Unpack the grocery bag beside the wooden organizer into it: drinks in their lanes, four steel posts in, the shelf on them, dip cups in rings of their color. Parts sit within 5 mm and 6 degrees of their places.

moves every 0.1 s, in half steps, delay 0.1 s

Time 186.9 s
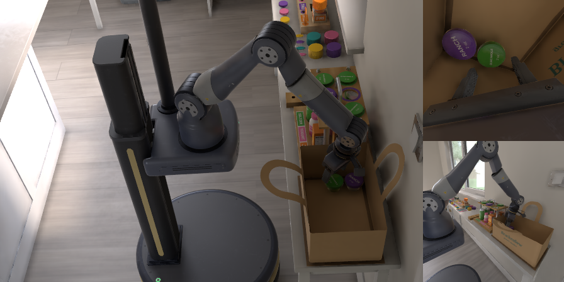C545 R559850547485597518423500436067e516729560

R500538500
R500528500
R498514501
R498504501
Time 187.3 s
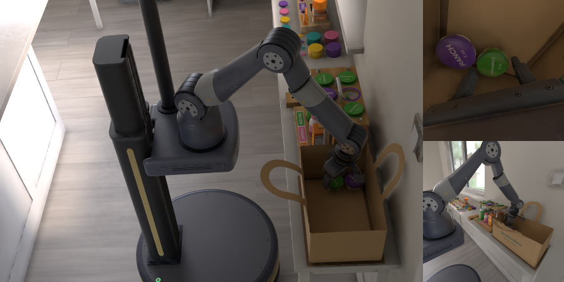C545 R559857547485597519423500436067e520734558

hold
R498498501500500500489
hold
hold
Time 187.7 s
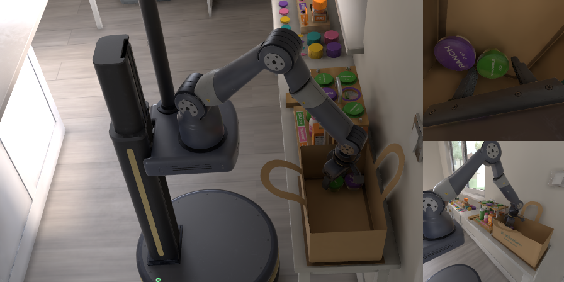C545 R559858548485597518423500436063e520734558

hold
hold
hold
R499476498
R499448498
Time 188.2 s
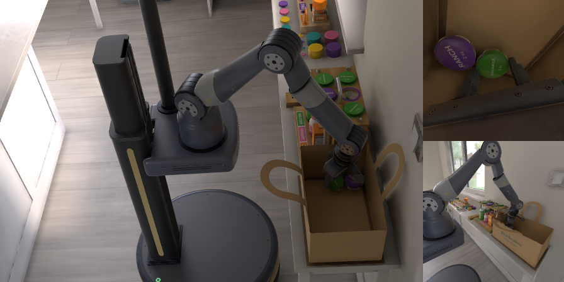C545 R559857548485597518423500436057e520734558

R500418500
R498396501
R498382504
R498378508501502502500
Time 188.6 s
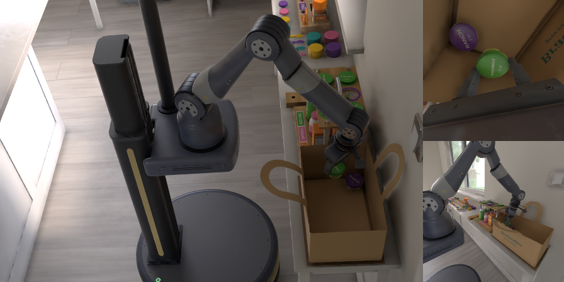C545 R559835548485597518423500436057e509722563

R498380520501506502500
R498388536500510500500
R500400558500516500500
R500416579500522500500
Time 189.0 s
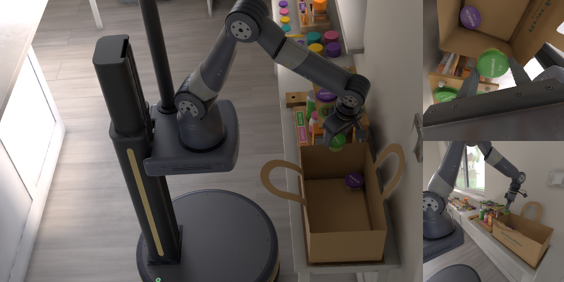C545 R559810556486597519418500443057e498713571

R500434598500528500500
R498456606500528500500
R498482599502526499500
R500508579502522499500
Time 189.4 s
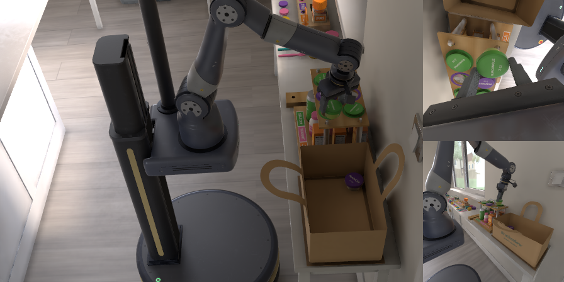C545 R559800575490597521409500458057e490708578

R500528547501514502500
R498534520501506502500
R499522505
hold
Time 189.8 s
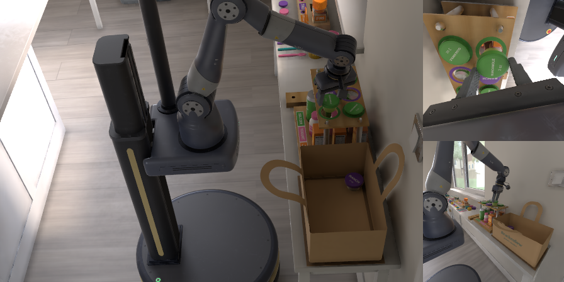C545 R559806584491597523406499467057e490708582

hold
R500502500
R500506500
R499510498
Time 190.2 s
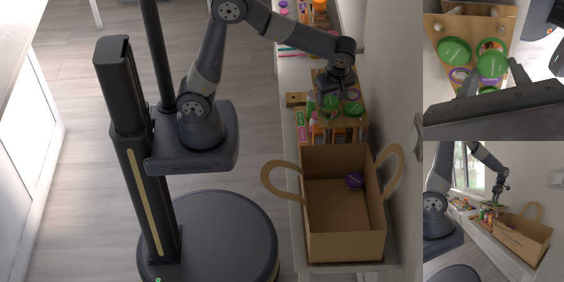C545 R559806585492597523406500467057e491708582

R499514498
R499516498
R499518498
R497520499
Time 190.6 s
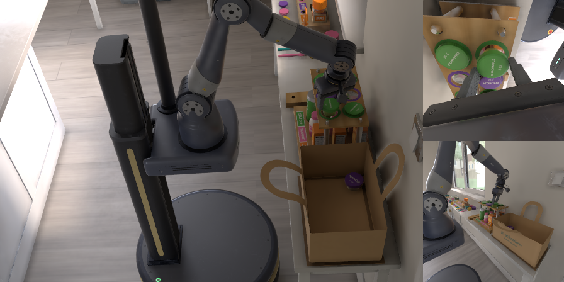C545 R559810584492597523406500466057e492709582

R498520501
R498518501
R499518498
R499510498
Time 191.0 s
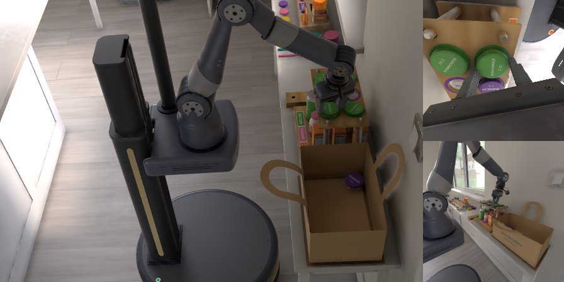C545 R559814584492597523406500467057e494710581

hold
hold
R499500498500500500507
hold
hold
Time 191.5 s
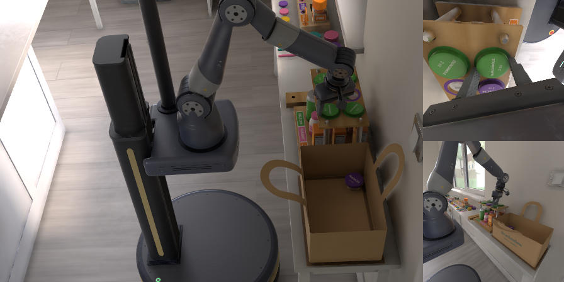C545 R559815584492597523406500467061e495710581

hold
R498498501
hold
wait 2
R499476498
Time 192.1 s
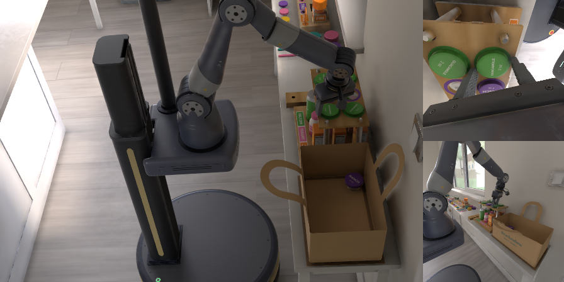C545 R559815584492597523406500467064e495710581

R499448498499498498500
R501430490496490498500
R506428478491476496500
R514452457483450491500
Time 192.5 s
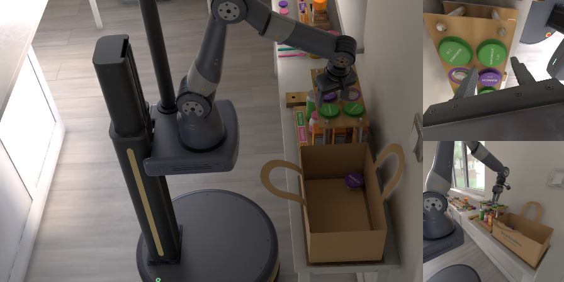C545 R559804583492598520408500461064e491708582

R520480439477428485500
R525504432478420478500
R527516431480418474500
R528522433484416472500
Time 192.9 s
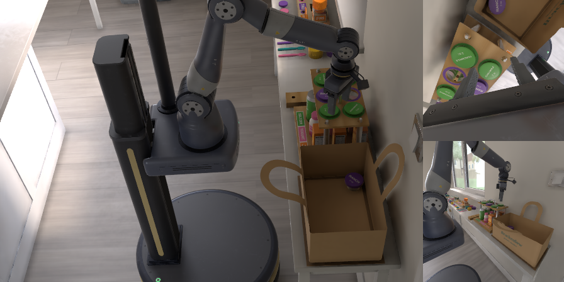C545 R565801568502600500447501415064e488707581

R530526436486416469500
R528530442492420467500
R527532447498422469503
R524544451502426471500
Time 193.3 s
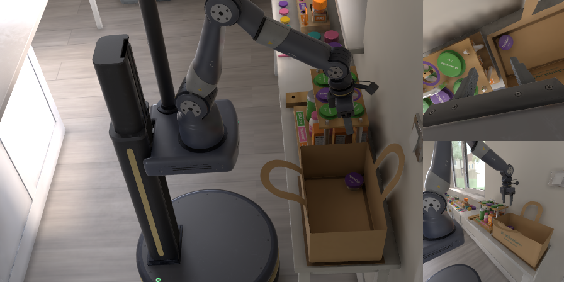C545 R572808555525597502506501400065e488707577

R523558456505430474500
R519576465506442478500
R512598477504462484500
R506614490502480492500
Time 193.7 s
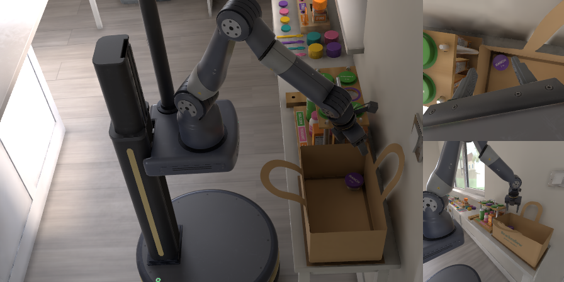C545 R576825547536591519546500411067e499715565

R501616497501492497500
R498604501
R498576501
R498542501
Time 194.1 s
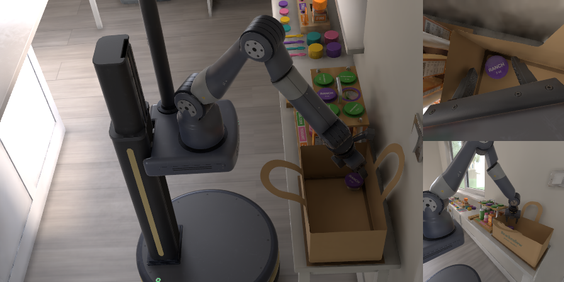C545 R576847547537591521549500413067e511725558

R498516501
hold
R498498501
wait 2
R497518499
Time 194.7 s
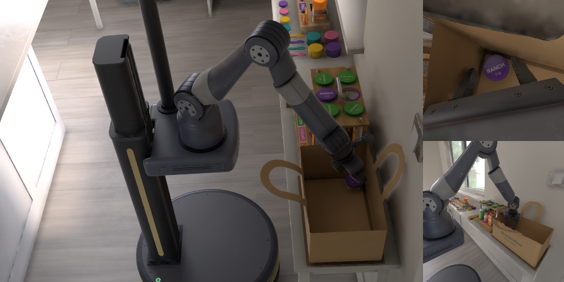C545 R576849547537591521549500413067e512726557

R496536498
R498536497
R499526498
R498514501
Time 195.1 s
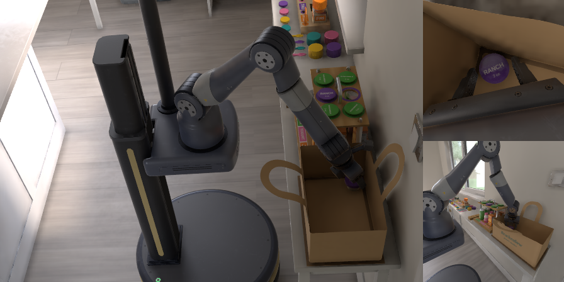C545 R576857546537591521549500413067e516731555

hold
hold
R498498501500500500489
hold
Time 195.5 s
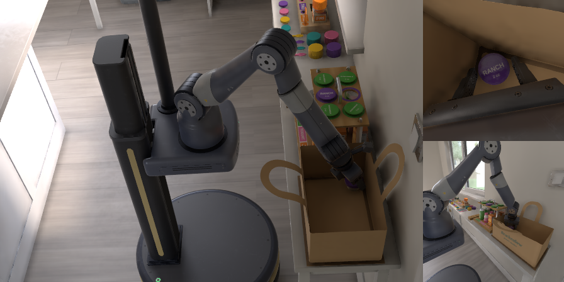C545 R576857547537591521549500413067e516731555

hold
R499498498500500500497
hold
hold
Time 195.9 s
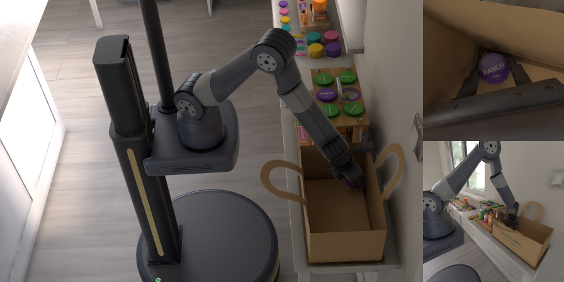C545 R576857546536591521549500413056e516731555

R498500501500500500496
R498500501500500500509
R498498501500500500490
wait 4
R500484500
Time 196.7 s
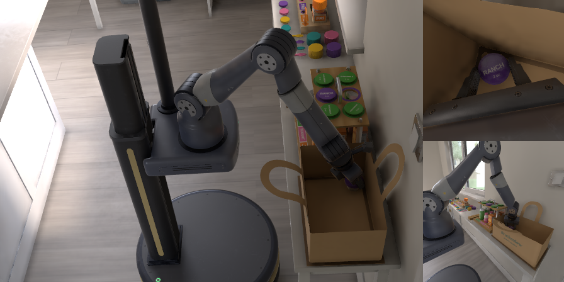C545 R576857547536591521549500413056e516731555

R500482500
hold
hold
R498474501500500500508
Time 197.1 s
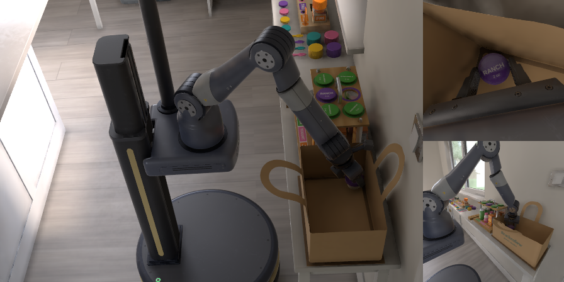C545 R576855547536591521549500413056e515730555

R498446501
R497416499
R498392501
R499378503500502500500
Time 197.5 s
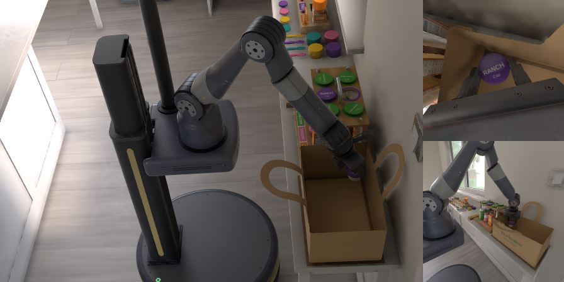C545 R576838547537591521549500413056e506720560

R500378512500504500500
R501384530500508500500
R502390547500512500500
R503402568500518500500
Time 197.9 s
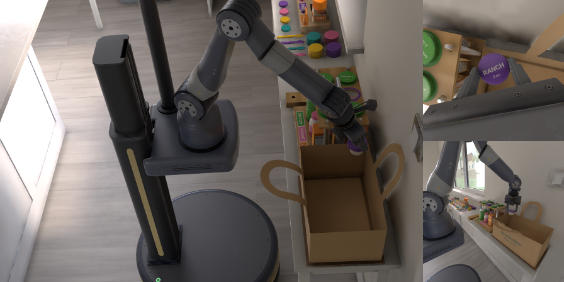C545 R576815551537591519545500410056e495712568

R504416581500522500500
R504434586500522500500
R503450580502522499500
R503468561502518499500
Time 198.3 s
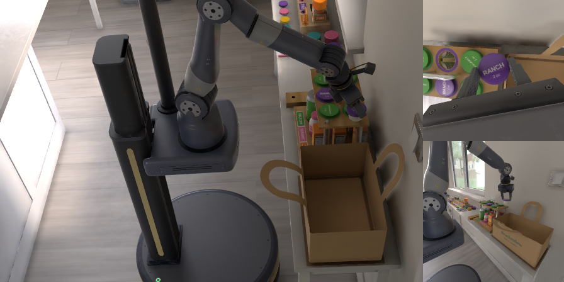C545 R577797571540591511528500404056e480705581

R503478549502514499500
R504478562500518500500
R503476584500522500500
R504484597500526500500
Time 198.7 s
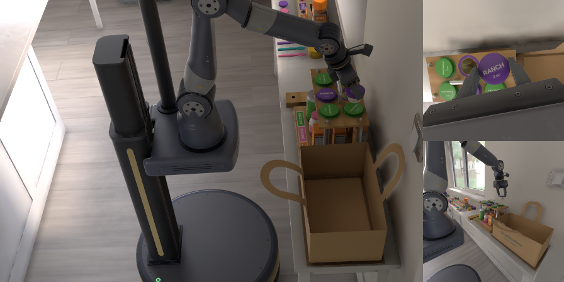C545 R578792586542591506514500401056e477704586

R504502593502526499500
R503534568502520499500
R503558540502512499500
R500560516
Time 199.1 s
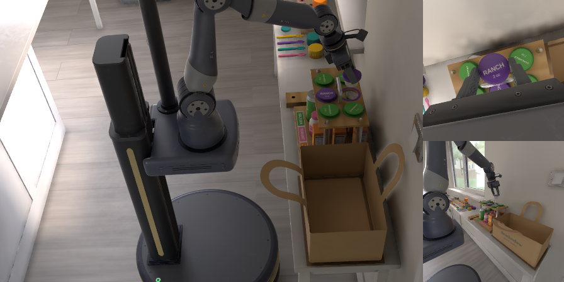C545 R579797601542591500500500400056e479704590

R498548504
R497526499
R499508498
hold
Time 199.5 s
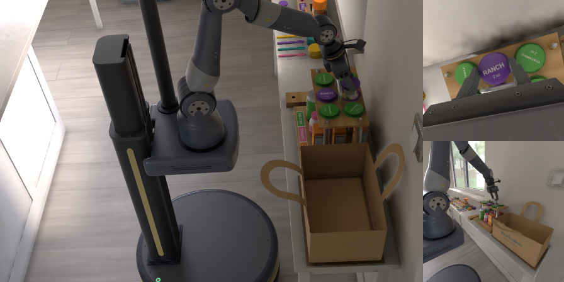C545 R579805602542591500499500400056e484706591

hold
R498502497
R498506497
R498510497
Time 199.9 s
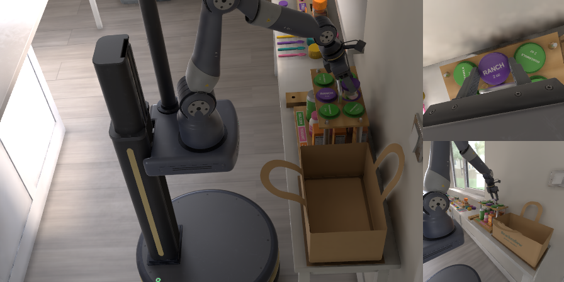C545 R579806602542591500499500400056e484706591

R499514498
R499516498
R499518498
R499518498
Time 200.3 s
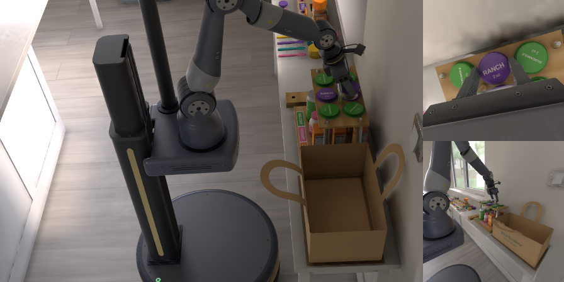C545 R579810602542591500499500400056e487706591

R500518500
R500518500
R497516499
R497510499
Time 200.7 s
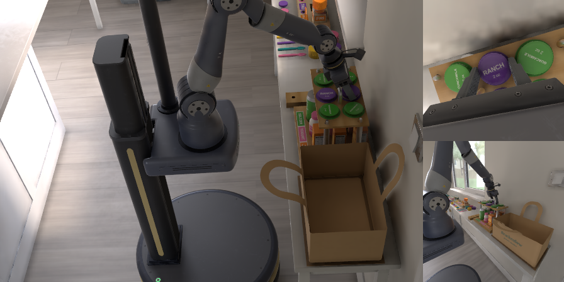C545 R579814602542591500499500400056e489707592

hold
hold
R499498498
R499498498500500500510
R499498498500500500507
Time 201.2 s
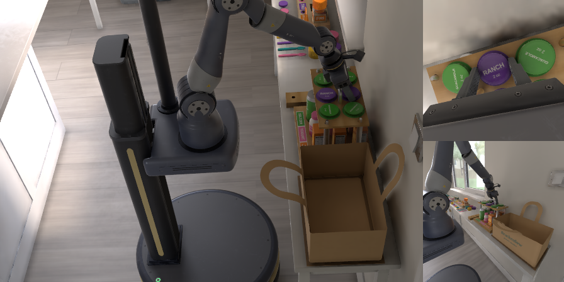C545 R579815602542591500499500400057e489708592

hold
hold
hold
hold
R499478498
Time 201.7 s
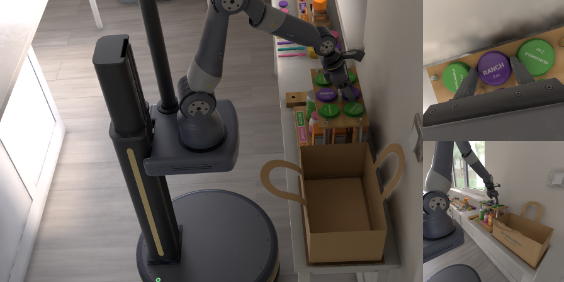C545 R579815602542591500499500400063e489708592

R497452499500500500503
R493426500
R483410499500500504508
R458412499500502512500
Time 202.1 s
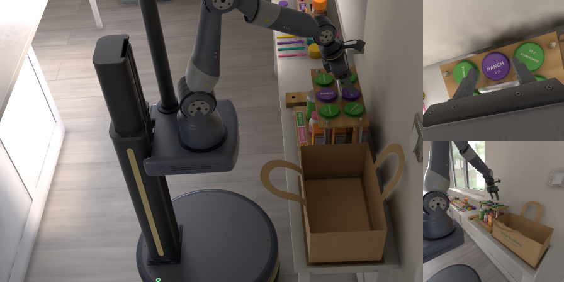C545 R577800602541591500499500400073e480704590

R430426500500500516511
R409448500501500521500
R398466500500500528513
R392478501501500530500
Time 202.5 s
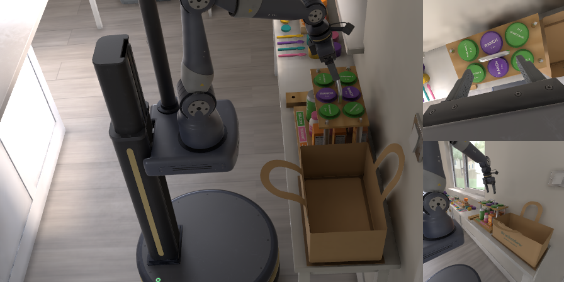C545 R559787602527596500499500400093e465702588

R390484502500500528513
R387486502500500528500
R396488501500500528507
R418490499502500522500
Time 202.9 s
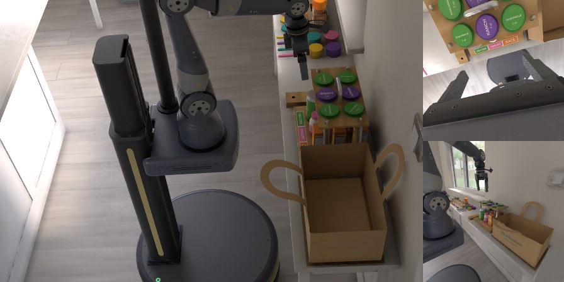C545 R536784602507600500499500400110e452701586

R443494499500500516500
R469498499
hold
hold
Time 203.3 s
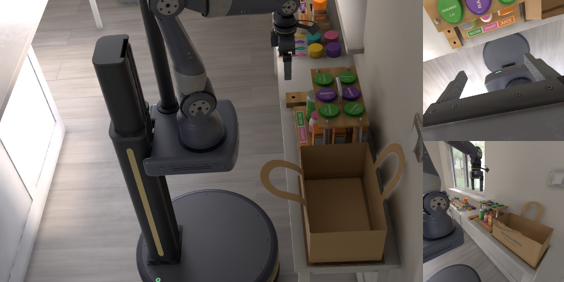C545 R528783602501600500499500400110e448702585

hold
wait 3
R502500499
hold
hold
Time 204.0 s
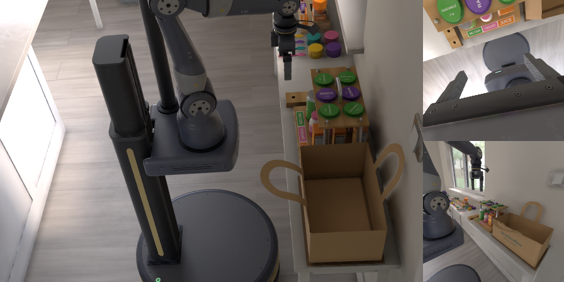C545 R528783602500600500499500400110e448702585

R499500498
hold
hold
hold
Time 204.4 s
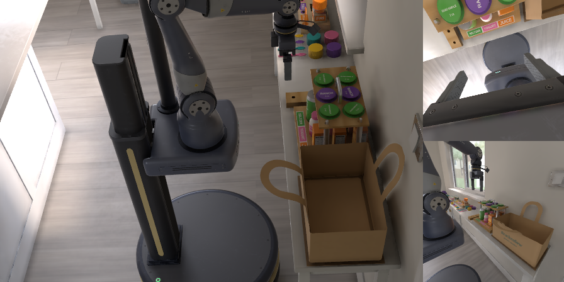C545 R528783602500600500499500400110e448702585

hold
hold
hold
hold
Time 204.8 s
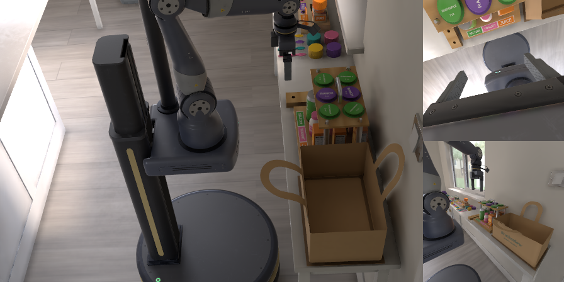C545 R528783602500600500499500400110e448702585

done
